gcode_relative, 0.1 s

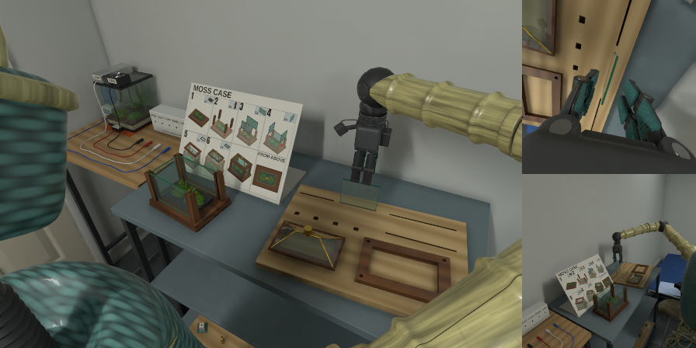R 733 -279 141, 0 0 -100, 100 -9 0, 44. Camera -18 -289 660, 75 30 -59, 34 -94 -5

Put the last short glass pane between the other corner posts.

G91 G1 X0.3 Y1.7 Z0.7
